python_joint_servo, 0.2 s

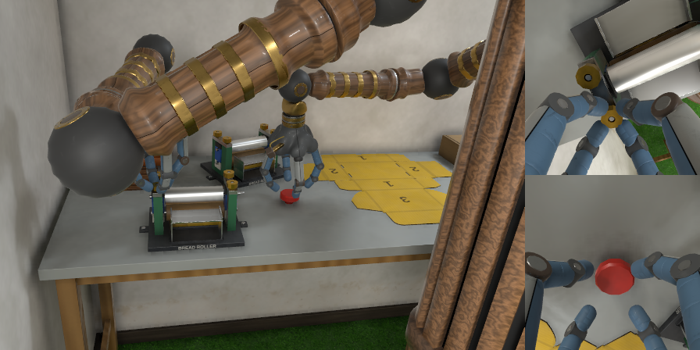R joints 8 58 -93 97 54 -97 99, 520 136 59, 6 -10 -99, 98 -17 8, 68, tips 0 -43 179, 44 0 179, 0 44 179, -44 0 179. L joints 101 63 -98 124 62 -99 124, 444 511 141, 0 1 -100, 18 -98 -1, 21, tips 0 19 178, 21 0 178, 0 -21 178, -19 0 178. Torso joints 416. Base. Camera -489 649 594, 84 -35 -41, -36 -93 6
right.servo_j([0.136, 1.013, -1.622, 1.692, 0.942, -1.691, 1.737])
right.gripper.move(0.068)
right.move_thumb(0.000, -0.043, 0.179)
right.move_index(0.044, 0.000, 0.179)
right.move_middle(0.000, 0.044, 0.179)
right.move_ring(-0.044, 0.000, 0.179)
left.servo_j([1.757, 1.093, -1.718, 2.168, 1.084, -1.720, 2.156])
left.gripper.move(0.021)
left.move_thumb(0.000, 0.019, 0.178)
left.move_index(0.021, 0.000, 0.178)
left.move_middle(0.000, -0.021, 0.178)
left.move_ring(-0.019, 0.000, 0.178)
torso.move(0.416)
base.move(0.000, 0.000, 0.000)

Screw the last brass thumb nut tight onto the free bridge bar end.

right.servo_j([0.137, 1.013, -1.623, 1.692, 0.941, -1.691, 1.736])
right.move_thumb(0.000, -0.044, 0.179)
left.servo_j([1.742, 1.171, -1.758, 2.167, 1.129, -1.643, 1.738])
left.gripper.move(0.005)
left.move_thumb(0.000, 0.000, 0.167)
left.move_index(-0.007, 0.000, 0.161)
left.move_middle(0.000, 0.006, 0.162)
left.move_ring(0.008, -0.001, 0.161)
